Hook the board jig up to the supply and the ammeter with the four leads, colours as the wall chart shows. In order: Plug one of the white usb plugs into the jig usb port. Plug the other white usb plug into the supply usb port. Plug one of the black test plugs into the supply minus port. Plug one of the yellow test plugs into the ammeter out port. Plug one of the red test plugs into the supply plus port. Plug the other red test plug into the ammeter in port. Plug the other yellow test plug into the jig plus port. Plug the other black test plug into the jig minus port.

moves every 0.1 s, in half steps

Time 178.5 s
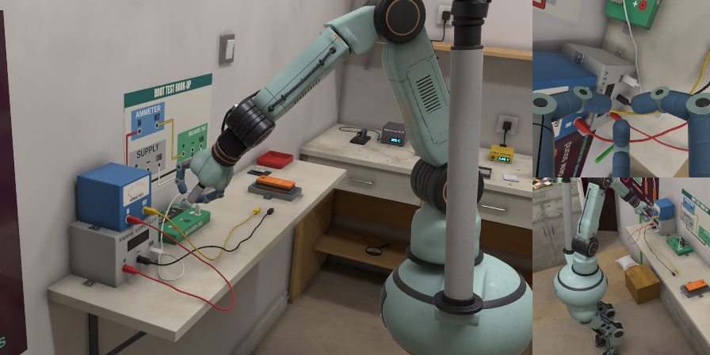C520 R465624543448579533563561452023t500481633i517510633m483510633e563521541

R542520590495538493500
R542522590495540493500
R539522585495538493500
R535522583497538495500
R536524584498538494500
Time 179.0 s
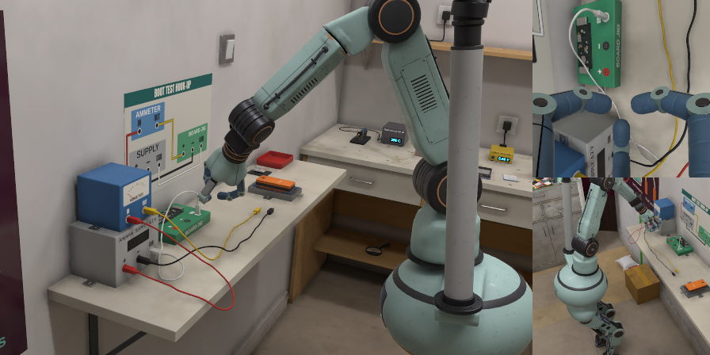C520 R478631570469583545542555428023t500481633i517510633m483510633e563521546

R534524581498538494500
R533524580498538497500
R531524581498538497500
R531526581498538497500
R531526578499538498500
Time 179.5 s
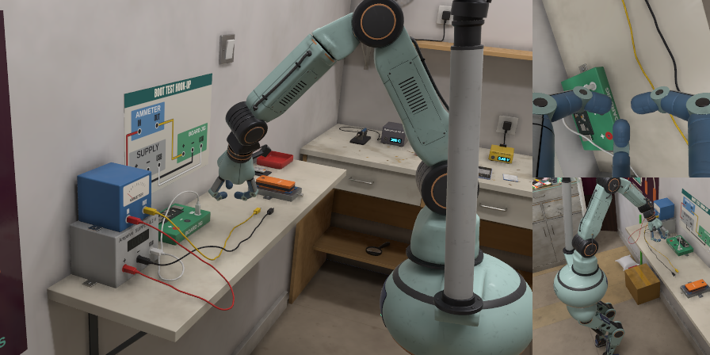C520 R486637590487586550519552417023t500481633i517510633m483510633e558524553

R531528578499540498500
R529528577499538498500
R527530576499538498500
R529532577500538500500
R529536577500538500500
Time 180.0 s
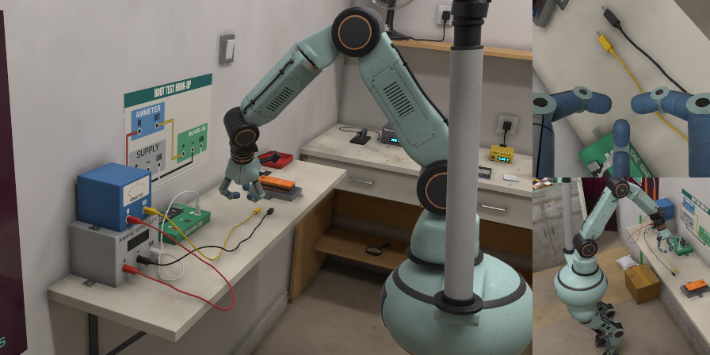C520 R496646613508587549484550415023t500481633i517510633m483510633e550531562

R526538574500536500500
R523538562499532498500
R519538550499526498500
R512534535502514499500
R507526522
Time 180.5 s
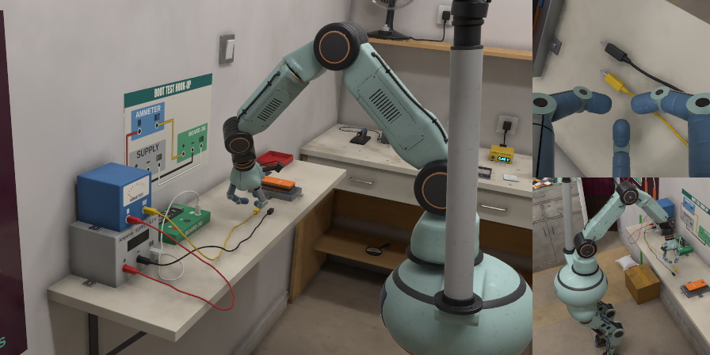C520 R501656627520587545466550420023t500481633i517510633m483510633e544540572

R504514509
hold
hold
hold
R502510511
R506520520
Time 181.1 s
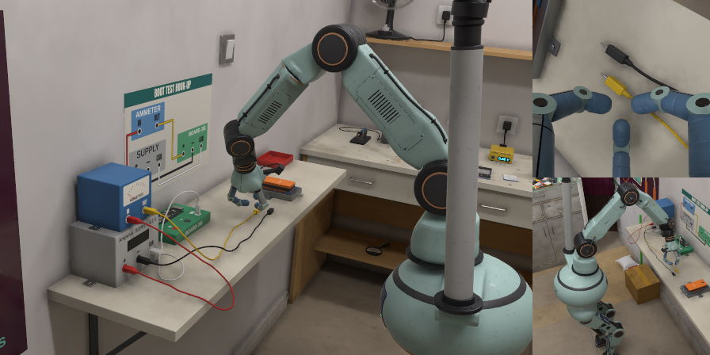C520 R502658629520586546466550421023t500481633i517510633m483510633e543541573

R507528522
R504530517
R503526508
R502522503
R501518502
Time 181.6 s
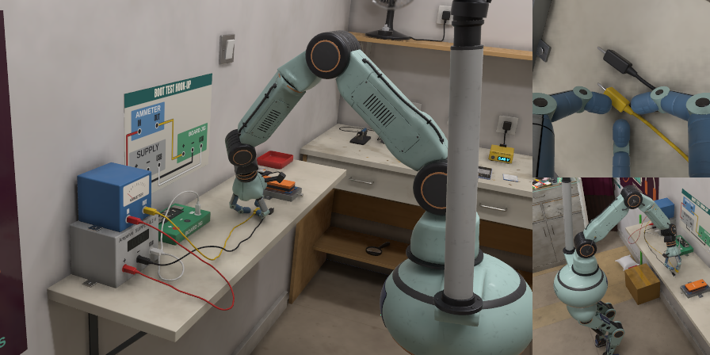C520 R503665633520586546466550421023t500481633i517510633m483510633e540545577

R500514500
hold
hold
hold
R501510502t500506500i496499501m504499501
R501512502
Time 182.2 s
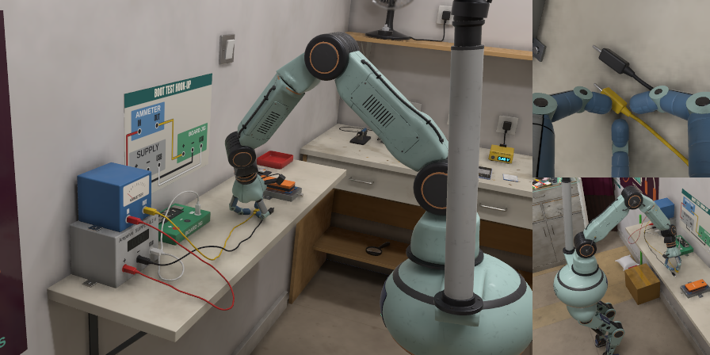C520 R503666632520587546466550420020t500482633i517508632m484508632e540546577

R501514502m504499501
Rt500505499i495499500m505498500
R500516500i495499500
Ri495499500m505498500
R500516500498500501500t500499500i495499500m504497500
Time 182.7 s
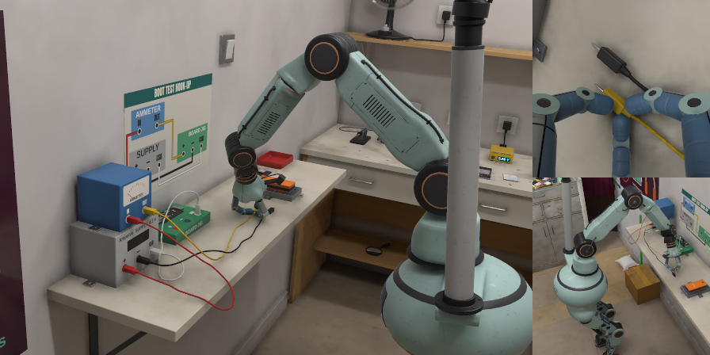C520 R503666633520586546466550421012t500483633i513505633m490506633e540546577

Ri494499500m500499500
Rt500502499i496501498m503499498
Rt500505498i494500496m505498496
Rt500507498i492499495m507498495
Rt500507498i492499495m508497495
R501508502
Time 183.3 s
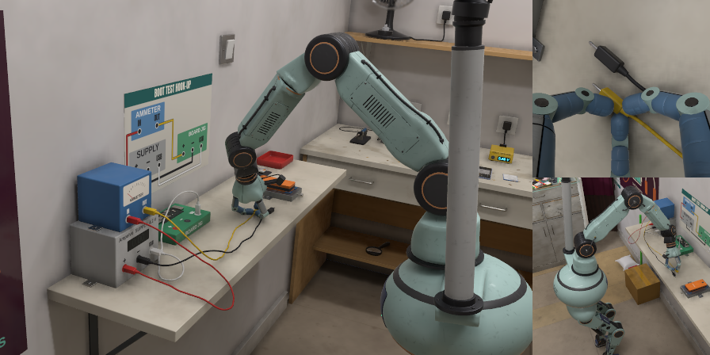C520 R503667632520587546466550420011t500483631i512503632m491504632e540546577

R501504502
R502498503
R501490502
R501482502t500502500i492498496m507497495
R500478500t500500501i494499498m505498497
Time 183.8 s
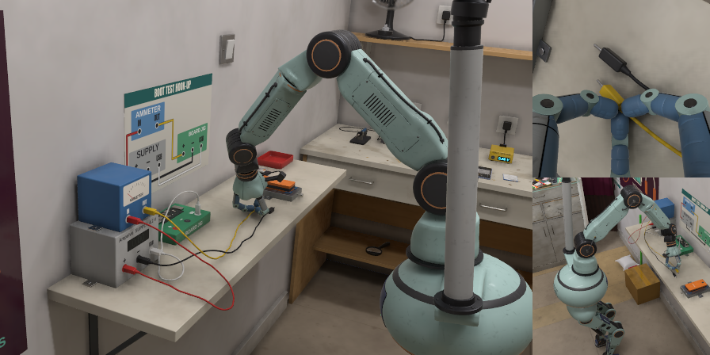C520 R503664633520587545466550420005t500488630i510504631m492503632e541545577

R500486500t500501501
hold
Rt500501500i494499497m506498496
Rt500501500
Ri494498497m507498496
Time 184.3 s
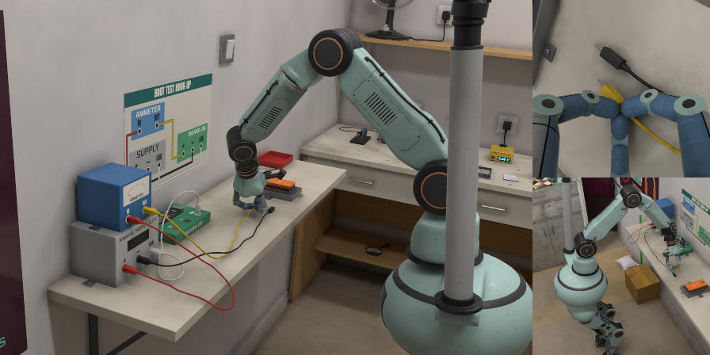C520 R503663633520587546466550420005t500488631i509504632m492503633e542544576

hold
hold
Rt500502499
Ri493498496
hold
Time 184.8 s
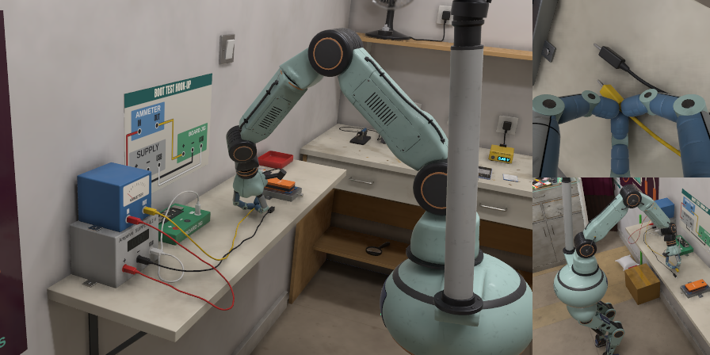C520 R503663633520587546466550420004t500489631i509503633m492503633e542544576

R499498498
R497482492501500502500m507498496
R493466483501500504500
R490462471500504514500
R486468461499510527500
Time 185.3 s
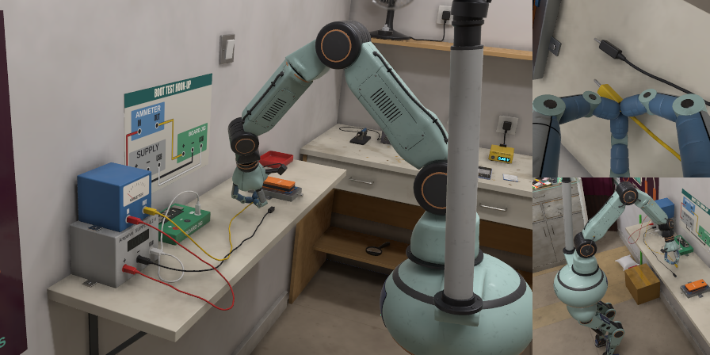C520 R501656628513588546460547421003t500490630i509503633m492502633e545539573

R482474456498512533500
R482478452496512534500
R479482451494510533500
R477482453491510533500
R477484453488512532500t500501500m508498495
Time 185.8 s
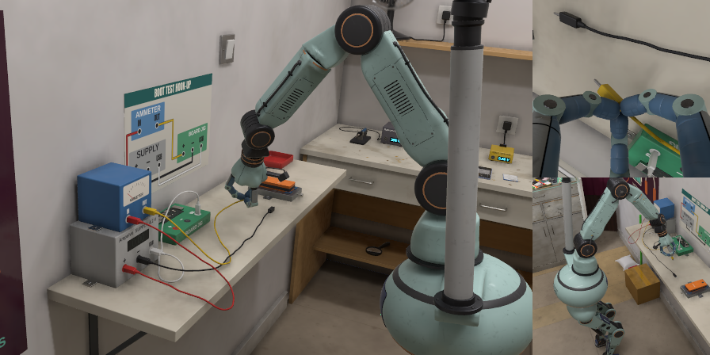C520 R495650615489590541439527425003t500490630i509503633m492502633e553530566

R477486453487512533500i492498495
R476488454485512532500t500502500i491498495m509497494
R474488455484512530500t500502499i491497494
R472488456483512528500
R472490459480512528500t500502499m510497493
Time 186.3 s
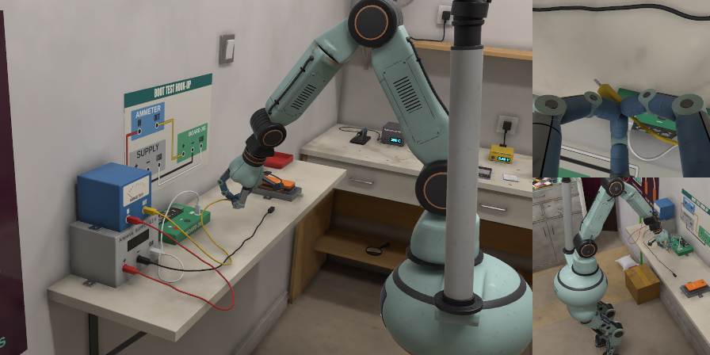C520 R487647602467589531427497432002t500491630i509502633m492502633e559525562

R469490458479514529500t500500501i493499496m508498495
R470490460478514527500t500501500i492498495
R467490462478512525500i493499496
R465492463478510525500i492498496m509497495
R464492464475512524500m508498495
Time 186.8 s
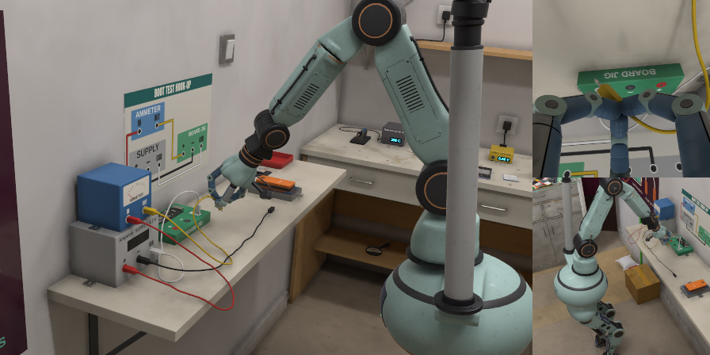C520 R477644591449584519424465445002t500491630i509502633m492502634e560524561

R464492469474512522500i492498495m509497495
R462492470471510522500
R460492474471510522500t500502499i491498494m510497493
R456492479470510520500t500503499i490497494m511497493
R453492484472512519500
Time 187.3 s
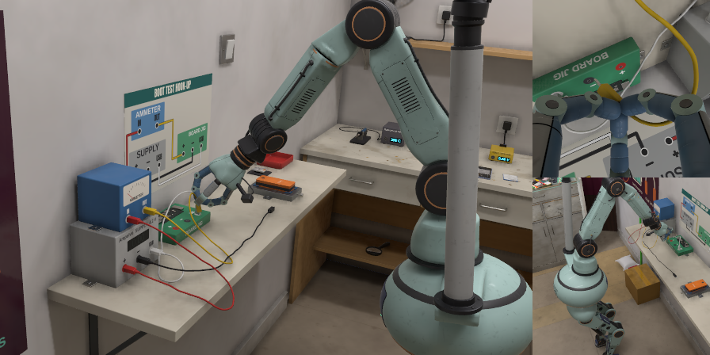C520 R465641584434575504428439467002t500491631i509502634m493502634e558526562

R453496488471512518500
R454502493471510518500i489497493
R461510500473508514500t500503498m511496492
R469516504478508510500
R481522504487506506500t500502499i490498494m510497494
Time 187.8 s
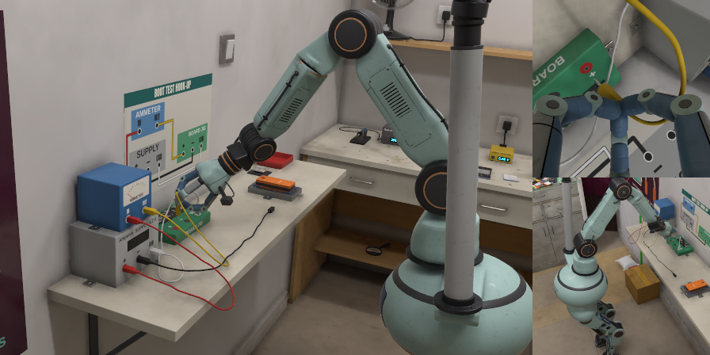C520 R454643582425566494435425490001t500491631i509502634m492502634e550532566

R489526502i492498495m509497494
R497518502500500500500
R498506501
hold
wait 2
R501504502498500501500
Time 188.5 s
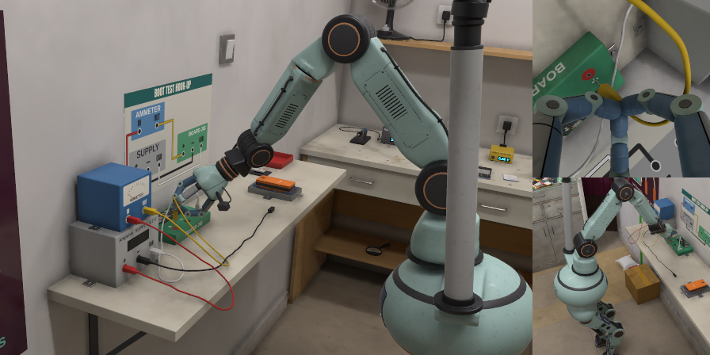C520 R453646583425566494435425490002t500491631i509502634m492502634e547535567

R502506503496500501500
R502508503
R501508502497500499500
R501510502
R498510501498500501500
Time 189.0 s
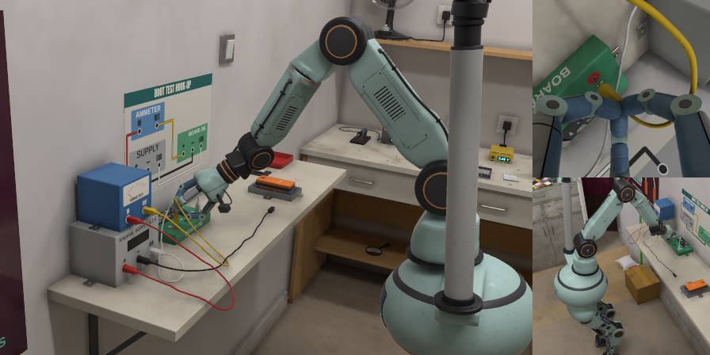C520 R453649583425565492435424492002t500491631i509502634m492502634e546536569

R498510501
R500510500
R502508499i491498494
Ri490497494m510496493
Rt500503498i490497493m511496492
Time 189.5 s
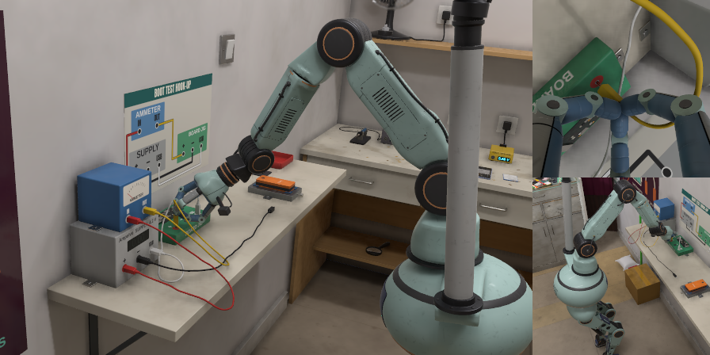C520 R453650583424565492436424493001t500491631i509503634m493502634e545537569

Ri489496493
hold
R500508500
R500512500
R503514501
R503512501
R503514501
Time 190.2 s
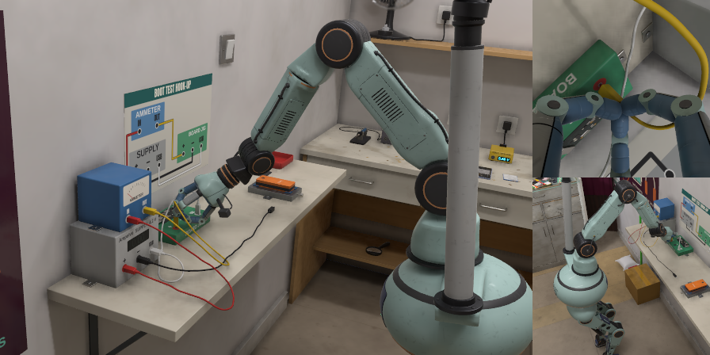C520 R453651583424564492436424493001t500492631i509503634m492503634e544538570

R500518500
R500520500
R500520500
hold
hold
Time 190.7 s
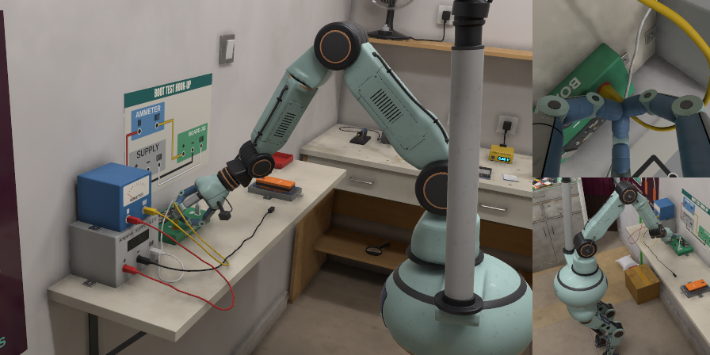C520 R454653583424564492436423493001t500492630i509504634m492504634e543539570

R498502501500500500500
hold
hold
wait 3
R500500500
R500498500
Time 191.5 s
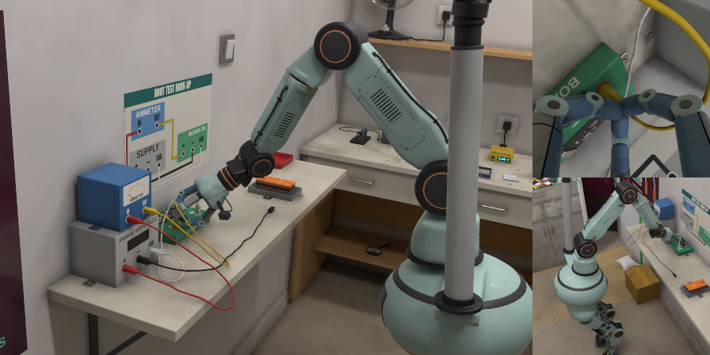C520 R453653583424564492436423493001t500492631i509503634m492503634e543539570

R500496500t500502499i490497493m510496493
R500494500t500501499i491498494m509497494
hold
Rt500502499i491498494m510497494
Ri490498493m511496493
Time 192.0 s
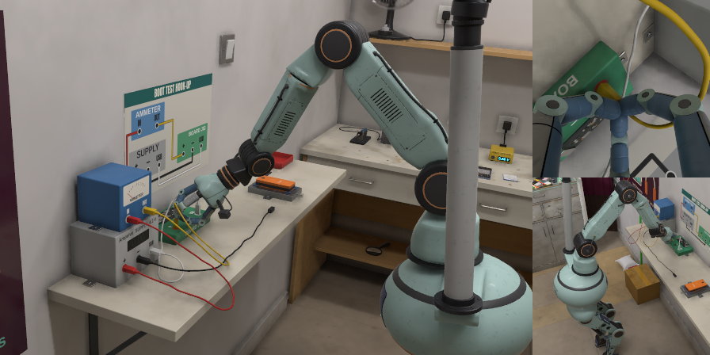C520 R453652583424564492436423493001t500491631i509501634m493501634e544539570

Rt500503498i489497493
Ri490497493
Rt500500499i494500495m506499495
Rt500495500i502504497m498504497
Rt500491502i507508499m492508499
Ri508508500m490508500
Rt500495501i507506501m492505501
Ri503502500
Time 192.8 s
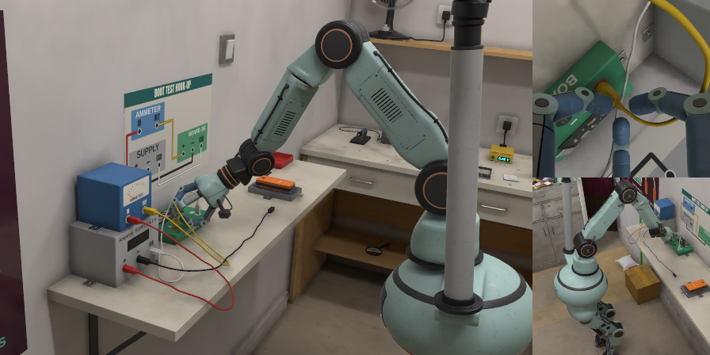C520 R453652583424564492436423493020t500482633i516509632m484509633e544538570

hold
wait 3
R506496501
R514492503
R525490505
R538492506
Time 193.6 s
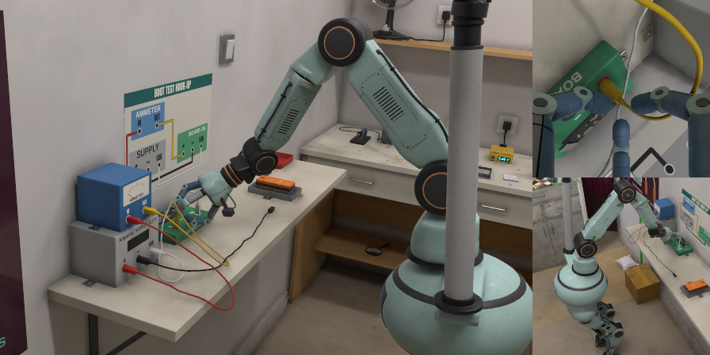C520 R456650584424564492436423493023t500481633i516510632m483510633e546537570

R557496505
R571498508
R577500510
R577500510
R569500513507498495500
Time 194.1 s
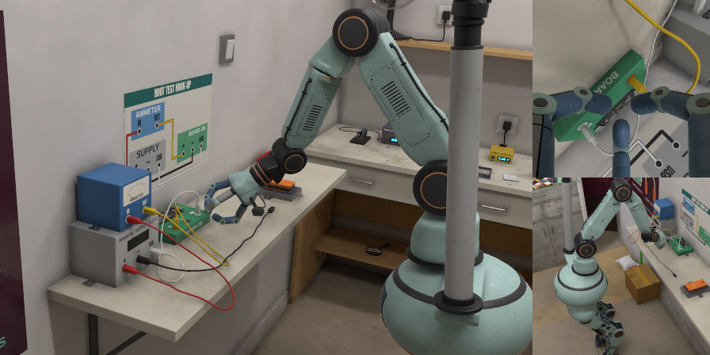C520 R473650586424564492436423493023t500481633i516510632m483510633e554531571

R558500518516494491500
R545498523523492487500
R530498523528490484500
R523498523529490482500
R521498524529490482500
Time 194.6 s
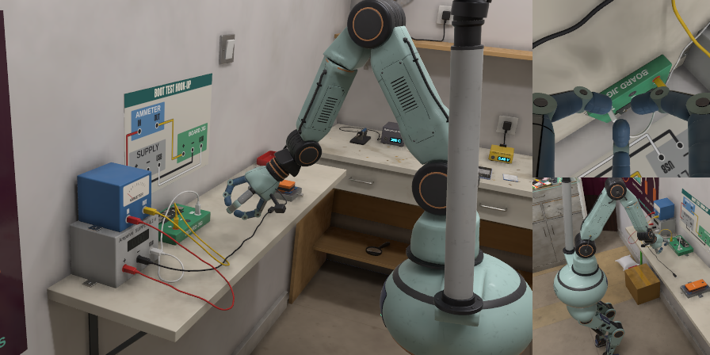C520 R487649592432573501429435472023t500481633i517510632m483510633e561526569

R521498527528488481500
R519498528528488481500
R519498528528488481500
R518498526527488479500
R518498529526488478500
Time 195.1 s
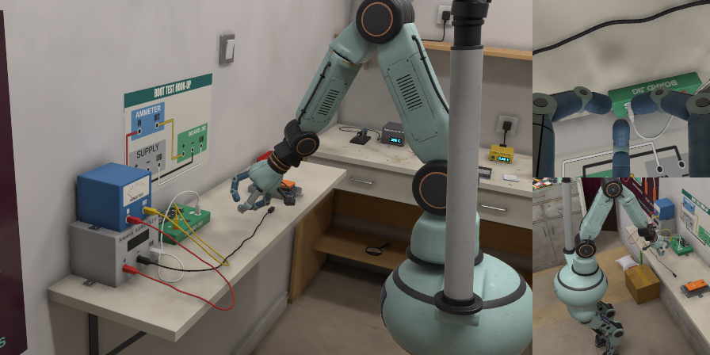C520 R493649600446583515424459449023t500481633i517510632m483510633e565523566

R518498529523488477500
R518498529523486477500
R516498530523486477500
R517500532522488475500
R517500532521486474500
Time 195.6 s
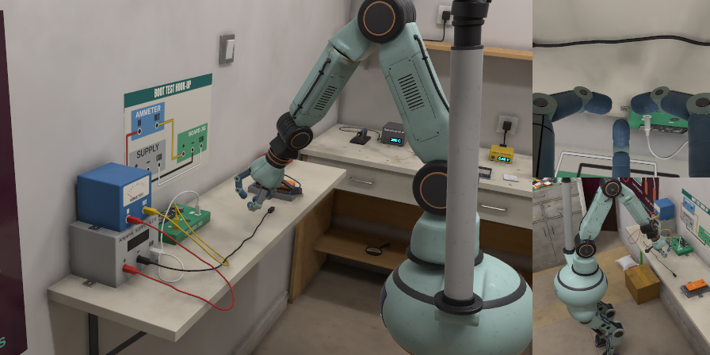C520 R499649609462588528426489433023t500481633i517510632m483510633e565523565

R517498532519486470500
R517498532516488470500
R514500531516488470500
R514502531516486470500
R515504533513486469500
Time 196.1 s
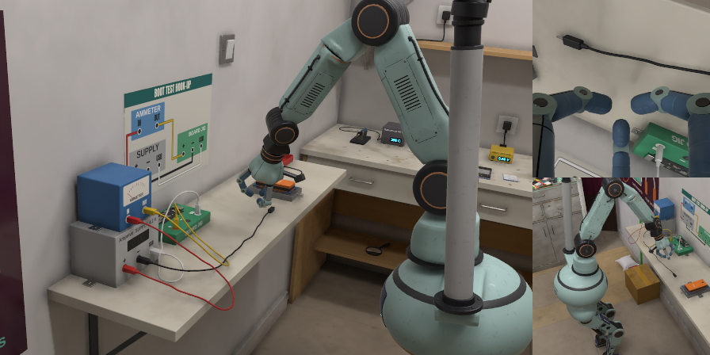C520 R504649618483591538437520425023t500481633i517510632m483510633e562525566

R515506533511488470500
R515506533510488469500
R516508530509490467500
R513512530506490467500
R512516528506490467500
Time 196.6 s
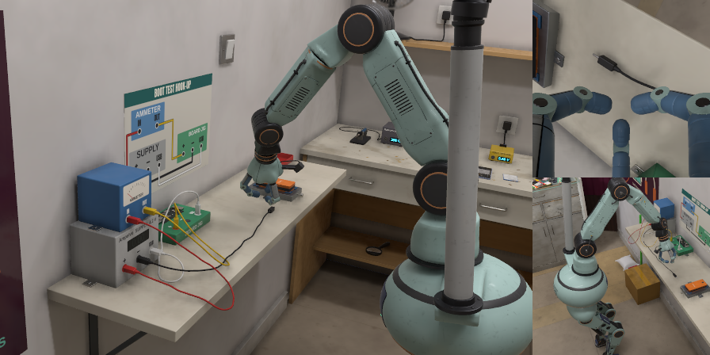C520 R509651626504590544453540421023t500481633i517510632m483510633e555530570

R510518525504490471500
R506518520501492477500
R506522515
R506524513501500497500
R503514508
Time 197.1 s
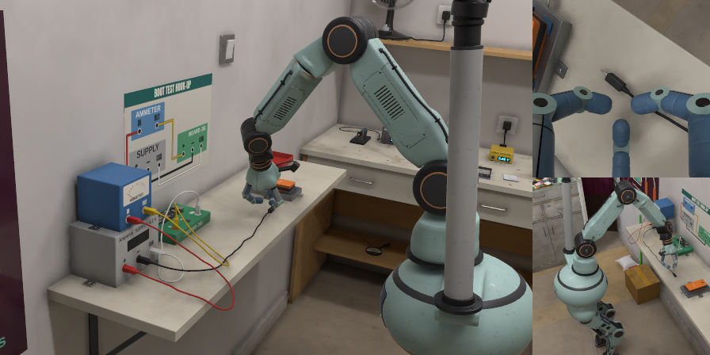C520 R512657632519587546468550419023t500481633i517510632m483510633e548537574

hold
R500500500
hold
R501502502
R505510511
R508522519
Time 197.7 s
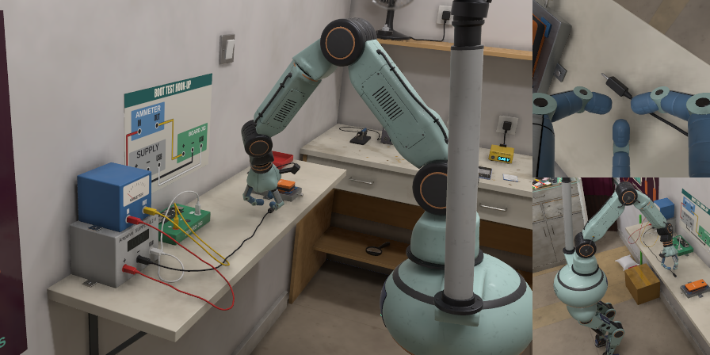C520 R513659634519587546468550420023t500481633i517510632m483510633e548537575

R508528519502500499500
R509530516
R504528509
R502524503
R500518500
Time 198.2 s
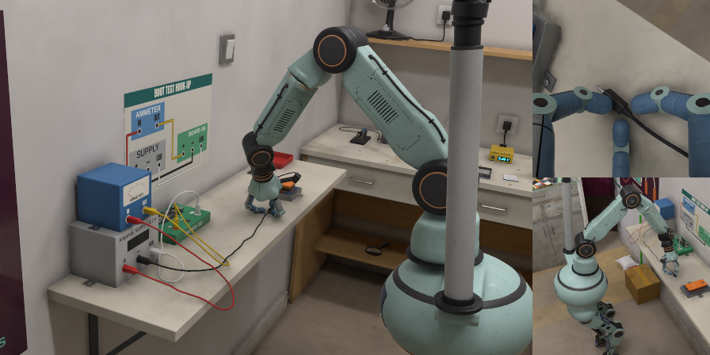C520 R514666637519586547468551420022t500481633i516509632m483509632e545542579

R500512500
Ri500501501m500501501
hold
Ri500502502m500503502
Ri500503502
Rt500505500i496500502m504501502
Ri496500501m504500501
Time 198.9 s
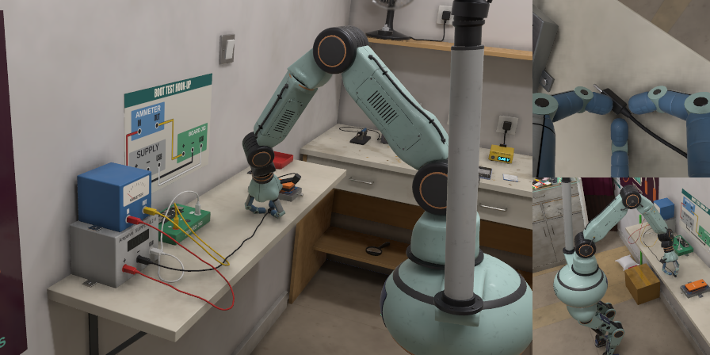C520 R514666637519586547468550420018t500482633i515507632m485507632e545542579

Rt500505500i496499501m504500501
Ri496498500m505499500
Rt500499500i496498500m504498500
Ri496498500m504498500
Ri499500499m501500499
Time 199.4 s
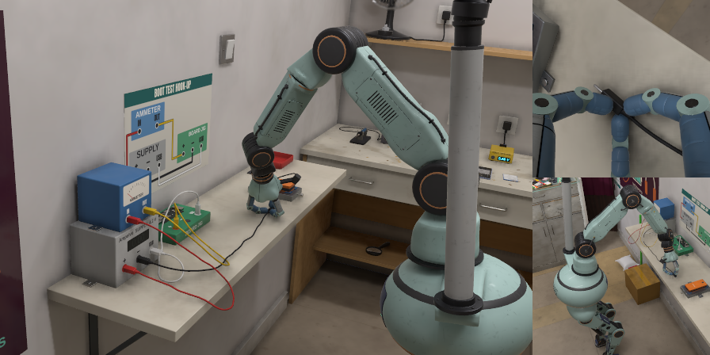C520 R514667637519586547468551420012t500482632i511505633m489505633e544543579

Rt500503499i497500498m503500498
Rt500505498i495500497m504500497
hold
hold
Rt500502500i495499497
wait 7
R500504500t500501501m505499497
R500498500
R501492502
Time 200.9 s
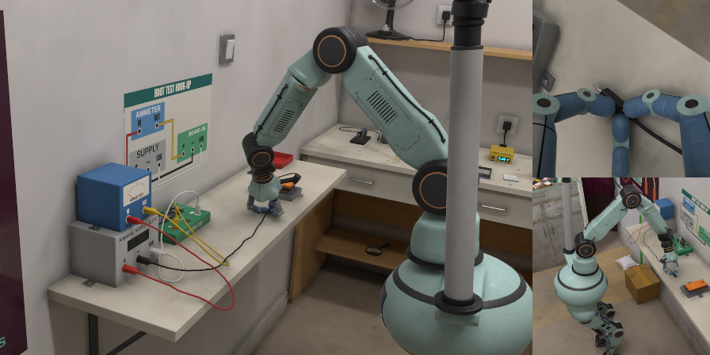C520 R514666637519586547468551420009t500485631i510505631m491505631e545542579

R501484502t500502500i495499498m504499498
R500478500t500502499i496498498m504498498
R499478498t500502498i495498497m505498497
R500486500t500502499m506497497
Rt500503499i493497496m507497496
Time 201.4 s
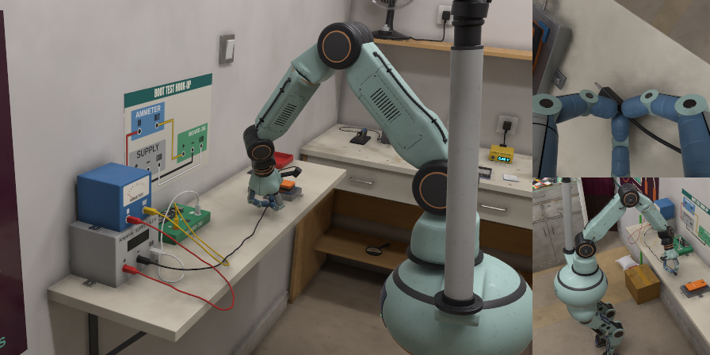C520 R514662637519586547468551420006t500487630i509504631m491504631e547540578

hold
hold
R494482492499500503500t500502499i492497495
R490464482500502507500m508497495
R487462470501506519500
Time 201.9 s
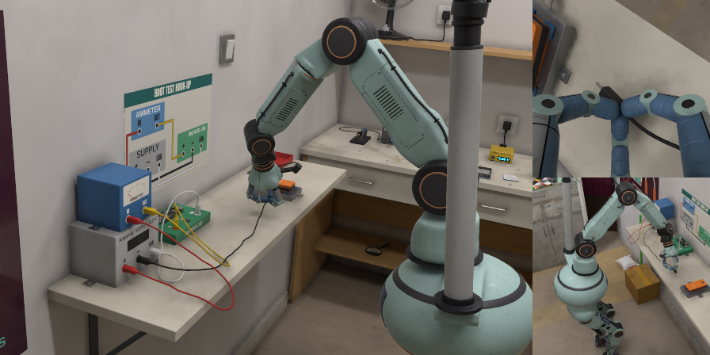C520 R512657634516587547465549420004t500489630i509503632m491503632e549537576

R482468464500508529500t500502500
R479474459498510536500m508497495
R478480457495512535500i492498495
R476484458492512534500t500501500
R475486459490512536500
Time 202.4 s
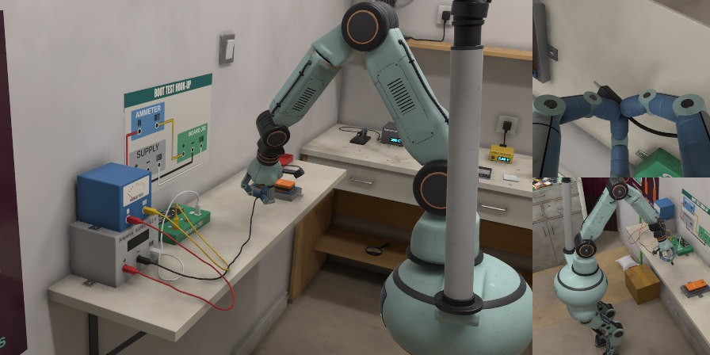C520 R505651623491590544443531424003t500490629i509503632m492503632e557528569

R472486459488512535500t500501500
R471486457487512533500
R471488457485514532500
R468490461483512531500i491498495
R468490464480512531500m508497495
